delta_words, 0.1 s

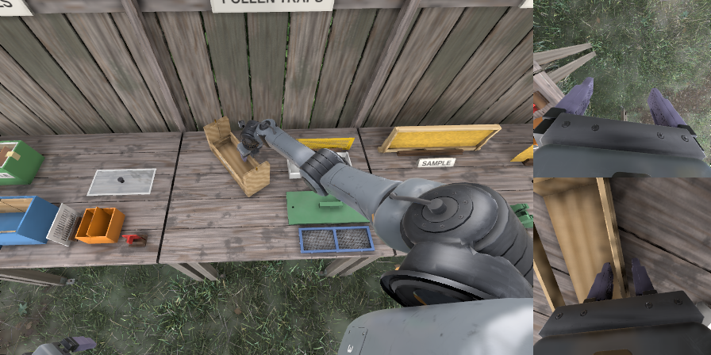R -82 852 622, -15 97 21, 80 -1 60, 34. L -466 716 -93, 0 100 0, -51 0 -86, 94. Head -59 59. Camera 889, 0 86 51, 100 0 0

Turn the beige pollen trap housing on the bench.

R near 1 tipaway 0 L right 0 E500500
